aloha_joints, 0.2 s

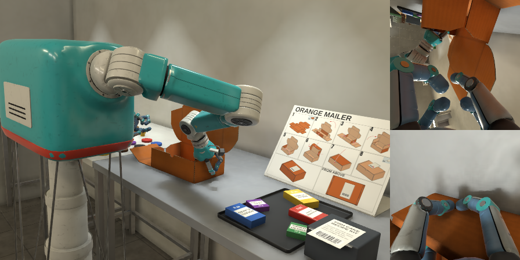R joints 64 46 -87 110 -143 73 135, 475 -182 30, 49 -5 -87, -61 70 -38, 12, tips 0 -10 119, 11 0 119, 0 15 118, -14 0 121. L joints 8 35 -17 107 106 -49 -100, 425 142 137, 32 -94 -14, 47 28 -84, 6, tips 0 0 123, 20 0 91, 0 -19 91, -19 0 91. Torso joints 521. Base. Camera -454 -991 448, 70 68 -21, 71 -71 4
[0.143, 0.614, -0.300, 1.860, 1.850, -0.847, -1.752, 0.05, 0.000, 0.000, 0.123, 0.020, 0.000, 0.091, 0.000, -0.019, 0.091, -0.019, 0.000, 0.091, 1.123, 0.795, -1.517, 1.913, -2.495, 1.266, 2.360, 0.09, 0.000, -0.010, 0.119, 0.011, 0.000, 0.119, 0.000, 0.015, 0.118, -0.014, 0.000, 0.121, 0.521, 0.000, 0.000, 0.000]

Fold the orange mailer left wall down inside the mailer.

[0.074, 0.654, -0.330, 1.964, 1.708, -0.698, -1.540, 0.05, 0.000, 0.000, 0.123, 0.019, 0.000, 0.091, 0.000, -0.019, 0.091, -0.019, 0.000, 0.091, 1.112, 0.769, -1.533, 1.891, -2.525, 1.289, 2.385, 0.00, 0.000, 0.005, 0.108, -0.013, 0.000, 0.101, 0.000, -0.006, 0.104, 0.016, 0.000, 0.099, 0.520, 0.000, 0.000, 0.000]
